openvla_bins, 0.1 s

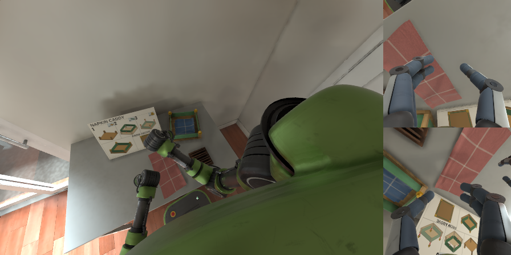R -142 117 775, -8 51 85, -47 74 -49, 50, tips 0 -34 146, 12 33 147, -12 33 146. L -259 349 789, 3 52 86, -100 -5 6, 50, tips 0 34 146, 12 -33 147, -12 -33 147. Base. Camera 1726, 0 -54 -84

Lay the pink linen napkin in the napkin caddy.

130 137 130 128 112 103 101 128 128 128 128 128 128 128 128 128 129 121 130 128 143 150 101 128 128 128 128 128 128 128 128 128 128 128 128
